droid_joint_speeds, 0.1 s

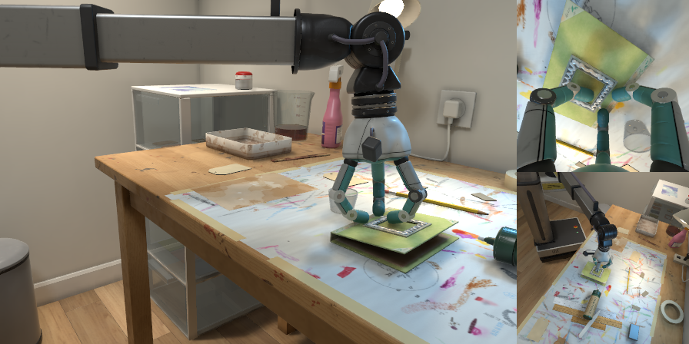R joints 84 223 235 -6 -84 -132, 122 -921 18, -10 -12 -99, 66 74 -15, 30, tips 0 -23 132, 20 11 133, -20 12 133. Torso joints 532. Camera -435 -808 241, 96 11 -27, 12 -99 2

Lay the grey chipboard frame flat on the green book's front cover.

[0.00, 0.000, 0.000, 0.00, 0.00, 0.00, 0.79, 0.000, 0.000, 0.000, 0.000, 0.000, 0.000, 0.000, 0.000, 0.000, 0.000]
